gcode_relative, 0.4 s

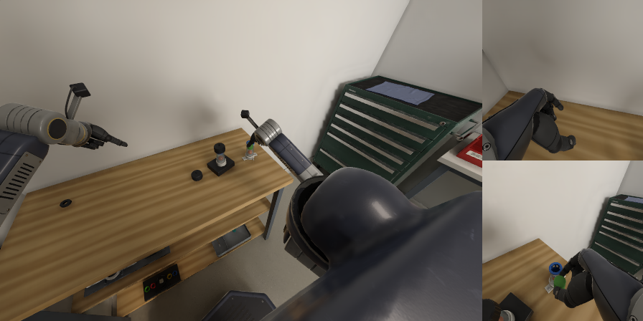R 514 -478 144, 51 14 -85, 27 -96 0, 11, tips 15 28 124, 15 64 125, 6 45 63, -11 43 56, -22 42 51. L 700 -23 276, 16 -55 -82, -95 -32 3, 37, tips 15 -11 125, 15 -82 125, 7 -43 74, -10 -40 66, -21 -39 59. Base. Head -41 44. Camera 96 -55 605, 54 -47 -70, -65 -76 0

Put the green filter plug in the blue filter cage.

T1 G91 G1 X0.5 Y-13.2 Z1.4 A0.0 B0.1 C-1.9 S0.0
T2 G91 G1 X0.0 Y0.0 Z0.0 A0.0 B0.0 C0.0 S37.1
